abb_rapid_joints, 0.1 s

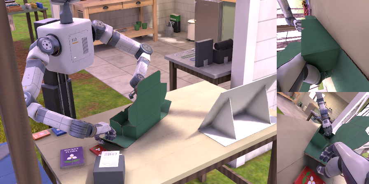R joints 32 50 -32 70 115 -82 -91, 514 -313 42, 2 34 -94, 6 94 35, 19, tips 15 30 125, 21 63 126, 4 64 125, -12 64 122, -28 68 110. L joints 50 39 -86 104 3 -29 -6, 561 35 32, 80 0 -60, 0 100 0, 0, tips 15 -36 124, 21 -49 125, 5 -50 124, -12 -50 121, -28 -50 109. Torso joints 715. Base. Camera 1417 -1355 880, -51 76 -40, 84 54 -5
T_ROB_R: MoveAbsJ [31.6,50.3,-32.2,69.8,114.5,-81.6,-91.3], vmax, fine, tool0;
T_ROB_R: g_MoveTo 18.7;
T_ROB_R: Set_thumb [15.4,30.1,124.7];
T_ROB_R: Set_index [20.9,63.4,125.7];
T_ROB_R: Set_middle [4.1,64.2,125.4];
T_ROB_R: Set_ring [-12.1,64.4,122.0];
T_ROB_R: Set_little [-28.0,67.5,109.6];
T_ROB_L: MoveAbsJ [50.0,38.6,-85.6,104.4,3.2,-28.9,-5.7], vmax, fine, tool0;
T_ROB_L: g_MoveTo 0.0;
T_ROB_L: Set_thumb [15.3,-36.2,124.0];
T_ROB_L: Set_index [21.5,-49.1,125.3];
T_ROB_L: Set_middle [4.6,-50.2,123.7];
T_ROB_L: Set_ring [-12.3,-49.8,121.4];
T_ROB_L: Set_little [-27.8,-50.1,109.4];
Set_torso [715.1];
Set_base [0.0,0.0,0.0];

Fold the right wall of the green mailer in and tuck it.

T_ROB_R: MoveAbsJ [31.8,50.1,-32.4,69.5,114.4,-81.8,-91.5], vmax, fine, tool0;
T_ROB_R: g_MoveTo 9.3;
T_ROB_R: Set_thumb [15.4,35.1,124.7];
T_ROB_R: Set_index [20.9,57.4,125.7];
T_ROB_R: Set_middle [4.1,59.2,125.4];
T_ROB_R: Set_ring [-12.1,58.4,122.0];
T_ROB_R: Set_little [-28.0,61.5,109.6];
T_ROB_L: MoveAbsJ [49.6,38.6,-85.5,103.9,2.6,-28.4,-5.6], vmax, fine, tool0;
T_ROB_L: Set_thumb [19.0,-50.1,120.0];
T_ROB_L: Set_index [19.8,-40.8,122.2];
T_ROB_L: Set_middle [4.8,-47.7,122.6];
T_ROB_L: Set_ring [-12.2,-48.8,121.3];
T_ROB_L: Set_little [-27.7,-49.9,109.3];
Set_base [0.1,0.0,0.0];
